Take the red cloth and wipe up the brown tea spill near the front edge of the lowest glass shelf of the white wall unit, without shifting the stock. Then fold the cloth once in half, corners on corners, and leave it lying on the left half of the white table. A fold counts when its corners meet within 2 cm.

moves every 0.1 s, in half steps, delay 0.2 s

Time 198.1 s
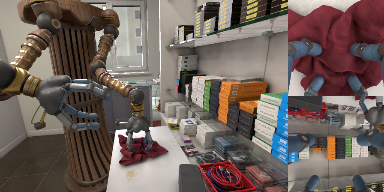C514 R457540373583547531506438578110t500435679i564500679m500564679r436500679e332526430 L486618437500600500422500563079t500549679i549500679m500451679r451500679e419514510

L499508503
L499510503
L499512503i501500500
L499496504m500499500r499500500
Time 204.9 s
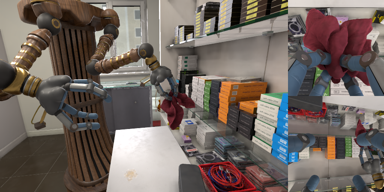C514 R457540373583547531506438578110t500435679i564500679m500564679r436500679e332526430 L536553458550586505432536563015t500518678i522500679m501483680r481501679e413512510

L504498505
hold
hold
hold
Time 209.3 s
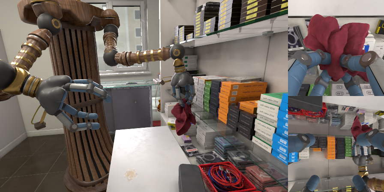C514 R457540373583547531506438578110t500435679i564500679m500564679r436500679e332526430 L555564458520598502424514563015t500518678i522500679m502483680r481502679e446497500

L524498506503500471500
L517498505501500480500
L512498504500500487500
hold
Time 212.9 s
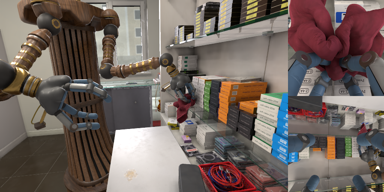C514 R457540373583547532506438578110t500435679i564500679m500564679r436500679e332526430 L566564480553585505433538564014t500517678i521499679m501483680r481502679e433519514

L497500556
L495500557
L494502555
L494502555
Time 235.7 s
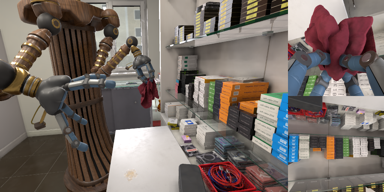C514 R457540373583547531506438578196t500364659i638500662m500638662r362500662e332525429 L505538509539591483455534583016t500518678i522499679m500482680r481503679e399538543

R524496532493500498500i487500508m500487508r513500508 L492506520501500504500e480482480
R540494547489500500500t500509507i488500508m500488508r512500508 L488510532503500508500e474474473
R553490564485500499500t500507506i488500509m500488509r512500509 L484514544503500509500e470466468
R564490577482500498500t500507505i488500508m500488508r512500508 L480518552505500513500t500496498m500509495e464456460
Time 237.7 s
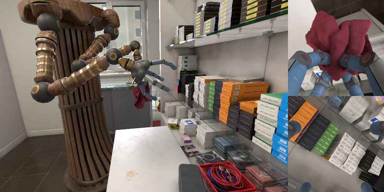C514 R523533447586551504501491600169t500406679i594500679m500594679r406500679e365538443 L495548533519598491450517585016t500518679i522499680m501483680r481503679e385511519

R559512589493502498500
R560514591495500498500
R560514585495500498500
R561514570496500499500
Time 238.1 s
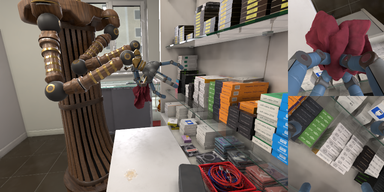C514 R537535466586551501501497600169t500406679i594500679m500594679r406500679e380538448 L495548532519598491450517585016t500518679i522499680m501483680r481503679e384511520

R561512553
R560510532497500499500
R561510516
R561506504
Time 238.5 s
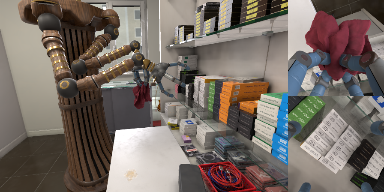C514 R551538480586550500500500600169t500406679i594500679m500594679r406500679e394535451 L495548533519598491450517585016t500518679i522499680m501483680r481503679e384511520

R558506501
R552504498
R542504498
R528502496
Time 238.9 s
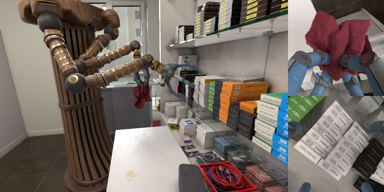C514 R564540481587550500500500600169t500406679i594500679m500594679r406500679e405529451 L495548533519598491450517585016t500518679i522499680m501483680r481503679e384511520

R516500497
hold
hold
hold
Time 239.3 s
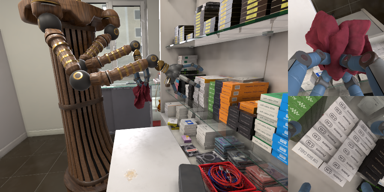C514 R570540481587550500500500600169t500406679i594500679m500594679r406500679e411526452 L495548533519598491450518585016t500518679i522499680m501483680r481503679e384511520

hold
hold
hold
R498502501 L496500501
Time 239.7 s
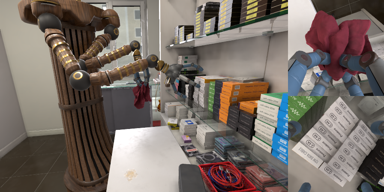C514 R570540481587550500500500600169t500406679i594500679m500594679r406500679e411526452 L495548533519598491450518585016t500518679i522499680m501483680r481503679e384511520

hold
hold
R498498501
hold
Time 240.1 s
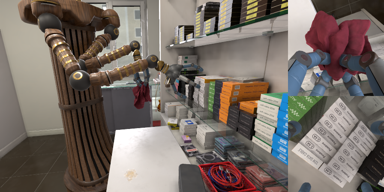C514 R570541481587550500500500600169t500406679i594500679m500594679r406500679e411526452 L495548533519598491450518585016t500518679i522499680m501483680r481503679e384511520

hold
hold
hold
hold
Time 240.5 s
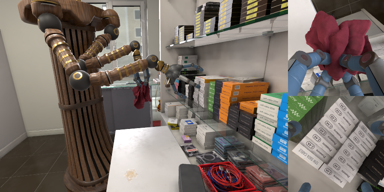C514 R570541480587550500500500600169t500406679i594500679m500594679r406500679e411526451 L495548532519598491450517585016t500518679i522499680m501483680r481503679e384511520

hold
hold
hold
R505498502 Lm499509496r507497497
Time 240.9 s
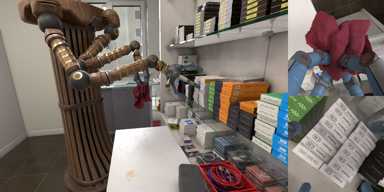C514 R570541480587550500500500600169t500406679i594500679m500594679r406500679e411526451 L495548532519598491450517585016t500518679i522499680m501483680r481503679e384511520

R514498504 Li492501497
R524498502 Li492501496
R530496502 Lt500495498m499510495
R532496501
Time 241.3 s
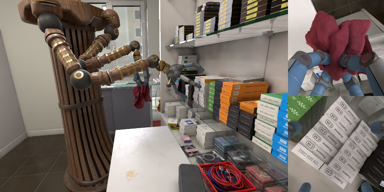C514 R572541481587550500500500600169t500406679i594500679m500594679r406500679e412525452 L495548532519598491450518585016t500518679i522499680m501482680r481503679e384511520

R532496501
R530496502500498500500 Li492501496
R529496503
R524496502
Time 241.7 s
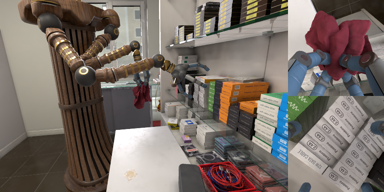C514 R580540480587550500500500600169t500406679i594500679m500594679r406500679e419520452 L495548533519598491450518585016t500518679i522499680m501483680r481503679e384511520

R518498502
hold
R501496502
hold
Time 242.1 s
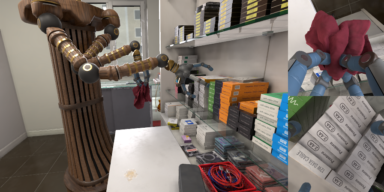C514 R585540480586550501499500600169t500406679i594500679m500594679r406500679e424516453 L495548533519598491450518585016t500518679i522499680m501483680r481503679e384511520

hold
hold
hold
hold
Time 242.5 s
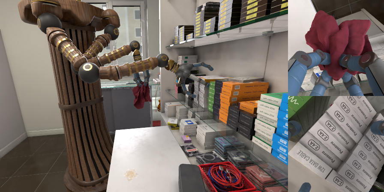C514 R585540480587550501499500600169t500406679i594500679m500594679r406500679e424516453 L495548533519598491450518585016t500518679i522499680m501483680r481503679e384511520

hold
hold
hold
hold
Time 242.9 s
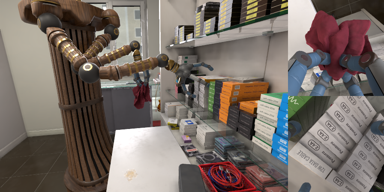C514 R585540480587550501499500600169t500406679i594500679m500594679r406500679e424516453 L495548533519598491450518585016t500518679i522499680m501483680r481503679e384511520

hold
hold
hold
hold
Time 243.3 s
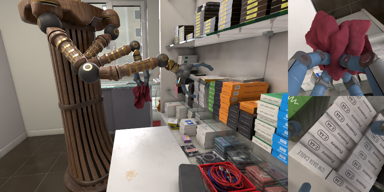C514 R585540480587550501499500600169t500406679i594500679m500594679r406500679e424516453 L495548533519598491450518585016t500518679i522499680m501483680r481503679e384511520

hold
Rt500508500i495500500m500495500r505500500
hold
Rt500506500i495500500m500495500r505500500
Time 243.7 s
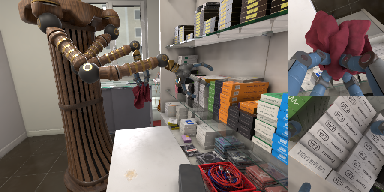C514 R585540480587550501499500600169t500406679i594500679m500594679r406500679e424516453 L495548533519598491450518585016t500518679i522499680m501483680r481503679e384511520

Rt500501500i495500500m500495500r505500500
hold
Ri497500500m500499500r503500500
Ri499500500m500499500
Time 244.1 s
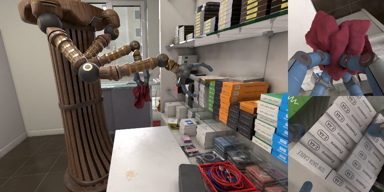C514 R585540480587550501499500600156t500413679i587500679m500588679r413500679e424516453 L495548533519598491450518585016t500518679i522499680m501483680r481503679e384511520

Rt500501501i494500501m500493501r506500501
Rt500505501i489500501m500488501r511500501
Rt500508501i485500501m500483501r515500501
Rt500502500i504500500m500499500r496500500
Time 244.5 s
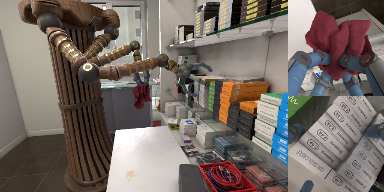C514 R585540480587550501499500600154t500413679i583500679m500586679r417500679e424516453 L495548533519598491450518585016t500518679i522499680m501483680r481503679e384511520

Rt500502499i509500499m500502499r491500499
Ri510500499
Rt500502499m500501500
Rt500502500
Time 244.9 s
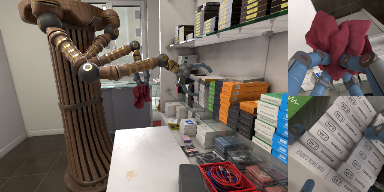C514 R585540480587550500499500600153t500414679i583500679m500586679r417500679e424516453 L495548533519598491450518585016t500518679i522499680m501483680r481503679e384511520

Rm500499500
Rt500502500m500498500
R498496505
Rm500497500
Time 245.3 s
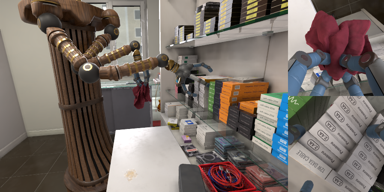C514 R585540480587550501499500600154t500414679i585500679m500587679r415500679e424516453 L495548533519598491450518585016t500518679i522499680m501483680r481503679e384511520

hold
Rm500497501
Rt500503501m500497501
hold
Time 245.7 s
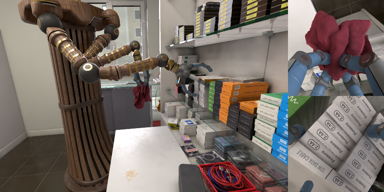C514 R585540481587550500500500600153t500414678i585500679m500586678r415500679e424516453 L495548533519598491450518585016t500518679i522499680m501483680r481503679e384511520

Rm500496501
hold
Rm500496500
Rm500496500
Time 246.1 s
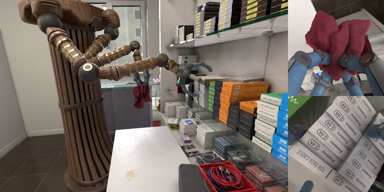C514 R585540481587550500500500600152t500415679i585500679m500586679r415500679e424516453 L495548533519598491450518585016t500518679i522499680m501483680r481503679e384511520

Rt500501500i497500500m500499500r503500500
Rt500503500i496500500m500497500r504500500
Rt500506500i491500500m500492500r509500500
Rt500510500i487500500m500486500r513500500
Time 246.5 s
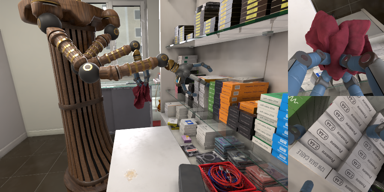C514 R585540481587550500500500600153t500414679i584500679m500586679r416500679e424516453 L495548533519598491450518585016t500518679i522499680m501483680r481503679e384511520

Rt500511500i488500500m500485500r512500500
Rt500514500i489500500m500482500r512500500
Rt500503500i509500500m500496500r491500500
Rt500503500m500496500
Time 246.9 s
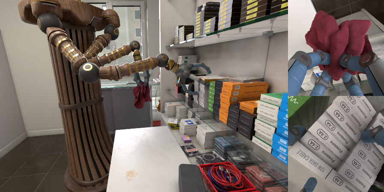C514 R585540481587550500500500600149t500416679i571500679m500584679r429500679e424516453 L495548533519598491450517585016t500518679i522499680m501483680r481503679e384511520

Rt500504500m500495500
Rm500494500
Rt500505500m500492501
Rt500506500
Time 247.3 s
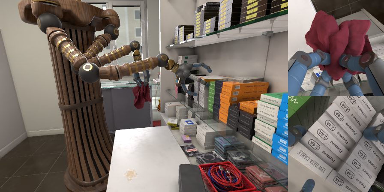C514 R585540481587550500500500600150t500416679i580500679m500586678r420500679e424516453 L495548533519598491450518585016t500518679i522499680m501483680r481503679e384511520

R496498501500498500500m499491501
R492496501t500507500m499490500
R490494501500498500500m500489500
R490496501500496500500t500507500m500488500
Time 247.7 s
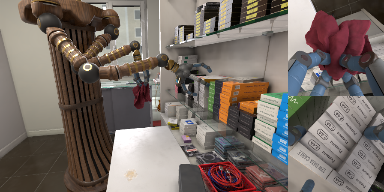C514 R585540480587550501499500600150t500416679i581500679m500586679r419500679e424516453 L495548533519598491450518585016t500518679i522499680m501483680r481503679e384511520

R489496500t500508500m500488500
R489498500500496500500m500487500
R489498500500496500500t500509501
R491498499500496500500t500510501m499486501
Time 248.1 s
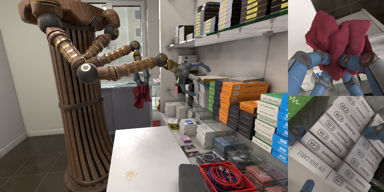C514 R583539480586550503497500600149t500416678i581500679m500584678r419500679e422517452 L495548533519598491450518585016t500518679i522499680m501483680r481503679e384511520

R492500501
R494500502500498500500t500511500
R496500501m499485500
R498500501t500511500m499484500
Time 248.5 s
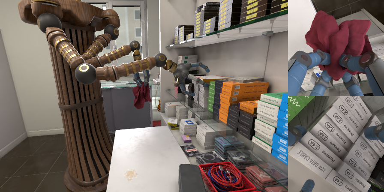C514 R581540480586550505494500600148t500417679i581500679m500584679r419500679e420517450 L495548532519598491450517585016t500518679i522499680m501483680r481503679e384511520

Rt500511500
Rt500512500m500483500
hold
Rm500482500
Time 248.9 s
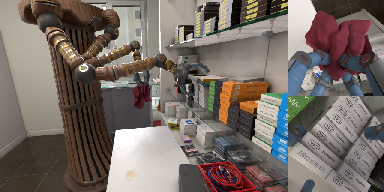C514 R581540480586550505494500600148t500417679i581500679m500584679r419500679e420517450 L495548533519598491450518585016t500518679i522499680m501483680r481503679e384511520

Rt500513500
Rm500481500
hold
Rm500480500
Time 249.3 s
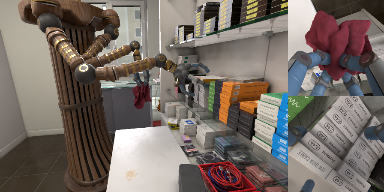C514 R581540480586550505494500600148t500417679i581500679m500584679r419500679e420517450 L495548533519598491450518585016t500518679i522499680m501483680r481503679e384511520

Rt500514499
Rm500479499
hold
Rt500514500m500478499
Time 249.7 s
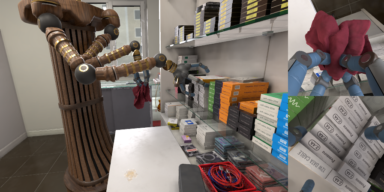C514 R581540480586550505494500600147t500418679i581500679m500584679r419500679e420517450 L495548533519598491450518585016t500518679i522499680m501483680r481503679e384511520

hold
hold
Rm500478499
Rt500514500
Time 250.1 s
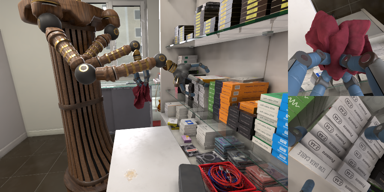C514 R581540480586550505494500600145t500418679i581500679m500583678r419500679e420517450 L495548533519598491450518585016t500518679i522499680m501483680r481503679e384511520

Rm500478500
Rt500515500
hold
hold
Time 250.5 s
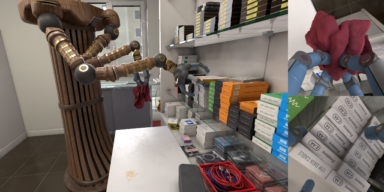C514 R581540480586550505494500600144t500418679i581500679m500582678r419500679e420517450 L495548533519598491450518585016t500518679i522499680m501483680r481503679e384511520

hold
hold
hold
hold
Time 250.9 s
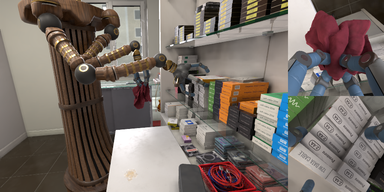C514 R581540480586550505494500600143t500419679i581500679m500581679r419500679e420517450 L495548533519598491450518585016t500518679i522499680m501483680r481503679e384511520

hold
hold
hold
hold
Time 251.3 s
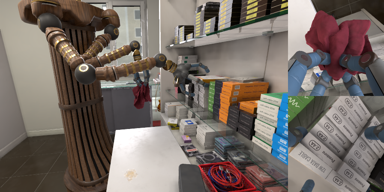C514 R581540480586550505494500600143t500419679i581500679m500581679r419500679e420517450 L495548533519598491450518585016t500518679i522499680m501483680r481503679e384511520

hold
hold
hold
hold
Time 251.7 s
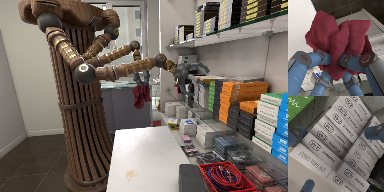C514 R581540480586550505494500600143t500419679i581500679m500581679r419500679e420517450 L495548533519598491450518585016t500518679i522499680m501483680r481503679e384511520

hold
Rm501480500
hold
hold
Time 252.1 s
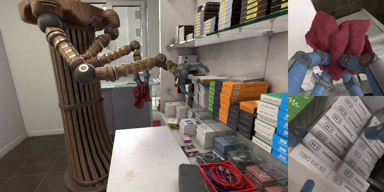C514 R581540480586550505494500600143t500419679i581500679m500581679r419500679e420517450 L495548533519598491450518585016t500518679i522499680m501483680r481503679e384511520

hold
Rm501480499
hold
hold
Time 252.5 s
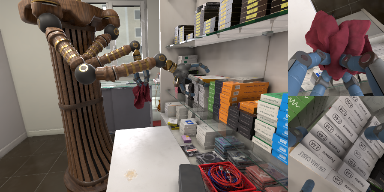C514 R581540480586550505494500600143t500419679i581500679m500581679r419500679e420517450 L495548533519598491450518585016t500518679i522499680m501483680r481503679e384511520

hold
Rm501481499
hold
hold
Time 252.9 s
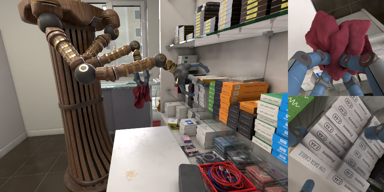C514 R581540480586550505494500600143t500419679i581500679m500581679r419500679e420517450 L495548533519598491450518585016t500518679i522499680m501483680r481503679e384511520

hold
hold
Rt500513500
hold
